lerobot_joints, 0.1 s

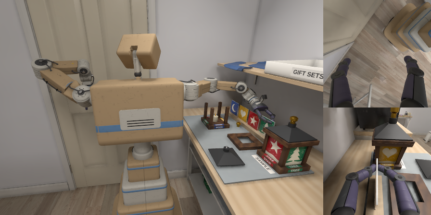R joints 89 40 94 83 39 49 35, -92 -712 138, -92 1 -39, 1 100 0, 0, tips 0 -8 145, 0 6 146. L joints 143 57 -113 138 -83 31 -148, 273 330 129, -1 0 -100, -72 -70 1, 126, tips 0 75 146, 0 -74 147. Torso joints 387. Base. Camera -814 -12 543, 93 -12 -36, -13 -99 -1
{"right_j1.pos": 89.5, "right_j2.pos": 39.6, "right_j3.pos": 93.6, "right_j4.pos": 83.5, "right_j5.pos": 39.2, "right_j6.pos": 48.9, "right_j7.pos": 35.0, "right_grip.pos": 0, "right_thumb_x.pos": 0.0, "right_thumb_y.pos": -7.7, "right_thumb_z.pos": 145.5, "right_index_x.pos": 0.0, "right_index_y.pos": 5.8, "right_index_z.pos": 146.3, "left_j1.pos": 142.6, "left_j2.pos": 56.6, "left_j3.pos": -113.2, "left_j4.pos": 138.2, "left_j5.pos": -83.5, "left_j6.pos": 31.4, "left_j7.pos": -148.0, "left_grip.pos": 100, "left_thumb_x.pos": 0.0, "left_thumb_y.pos": 74.5, "left_thumb_z.pos": 146.0, "left_index_x.pos": 0.0, "left_index_y.pos": -74.0, "left_index_z.pos": 146.6, "t1.pos": 386.6, "forward.pos": 0.0, "left.pos": 0.0, "turn_left.pos": 0.0}

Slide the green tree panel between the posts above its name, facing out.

{"right_j1.pos": 89.8, "right_j2.pos": 35.7, "right_j3.pos": 90.4, "right_j4.pos": 85.9, "right_j5.pos": 39.2, "right_j6.pos": 55.0, "right_j7.pos": 36.3, "right_grip.pos": 0, "right_thumb_x.pos": 0.0, "right_thumb_y.pos": 8.0, "right_thumb_z.pos": 137.8, "right_index_x.pos": 0.0, "right_index_y.pos": -16.4, "right_index_z.pos": 133.0, "left_j1.pos": 142.6, "left_j2.pos": 56.7, "left_j3.pos": -113.3, "left_j4.pos": 138.1, "left_j5.pos": -83.5, "left_j6.pos": 31.4, "left_j7.pos": -148.1, "left_grip.pos": 100, "left_thumb_x.pos": 0.0, "left_thumb_y.pos": 74.6, "left_thumb_z.pos": 146.0, "left_index_x.pos": 0.0, "left_index_y.pos": -74.0, "left_index_z.pos": 146.6, "t1.pos": 386.6, "forward.pos": 0.2, "left.pos": 0.0, "turn_left.pos": 0.0}
